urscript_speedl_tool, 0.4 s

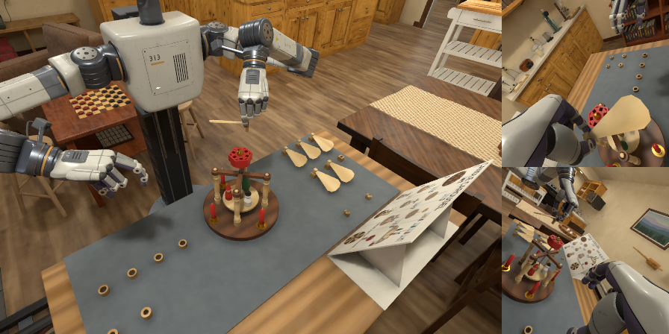R -268 454 427, 40 91 7, 90 -41 16, 70, tips 15 4 124, 24 89 125, 7 89 126, -10 40 66, -21 39 60. L -6 429 657, -2 100 -2, 5 2 100, 0, tips 15 -36 124, 16 -58 125, 6 -44 63, -10 -42 56, -22 -42 51. Base. Camera 746, 1 68 74, 100 -2 0

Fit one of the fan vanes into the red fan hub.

speedl(in_tool([0.000, 0.000, 0.000, 0.00, 0.00, 0.00]), a=5) # right
rq_move(69) # right
set_thumb([0.000, 0.000, 0.000]) # right
set_index([0.000, 0.000, 0.000]) # right
set_middle([0.000, 0.000, 0.000]) # right
set_ring([0.000, 0.000, 0.000]) # right
set_little([0.000, 0.000, 0.000]) # right
speedl(in_tool([0.064, -0.113, 0.053, 0.02, 0.03, 0.61]), a=5) # left
rq_move(255) # left
set_thumb([0.000, 0.000, 0.000]) # left
set_index([0.000, 0.000, 0.000]) # left
set_middle([0.000, 0.000, 0.000]) # left
set_ring([0.000, 0.000, 0.000]) # left
set_little([0.000, 0.000, 0.000]) # left
set_base([0.000, 0.000, 0.000])
